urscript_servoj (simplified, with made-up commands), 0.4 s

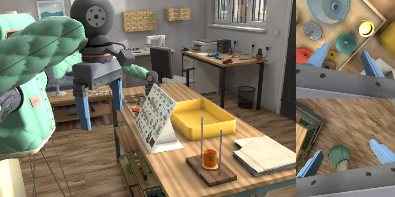R joints 148 81 -120 100 -76 116 -134, 587 -653 520, 0 0 -100, -43 -90 0, 110. L joints 92 79 -108 99 -92 75 -119, 679 633 67, -1 0 -100, 65 -76 0, 75. Torso joints 649. Base. Camera 707 -1216 742, -3 95 -32, 100 2 -5
right: servoj([2.5890, 1.4128, -2.0957, 1.7495, -1.3321, 2.0169, -2.3435])
right: rq_move(0)
left: servoj([1.6136, 1.3764, -1.8832, 1.7294, -1.6069, 1.3023, -2.0799])
left: rq_move(80)
set_torso([0.649])
set_base([0.000, 0.000, 0.0000])

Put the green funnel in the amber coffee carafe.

right: servoj([2.5896, 1.4126, -2.0953, 1.7492, -1.3318, 2.0177, -2.3435])
left: servoj([1.6078, 1.3583, -1.9442, 1.7121, -1.6186, 1.2250, -2.0837])
set_base([0.000, 0.000, -0.0004])
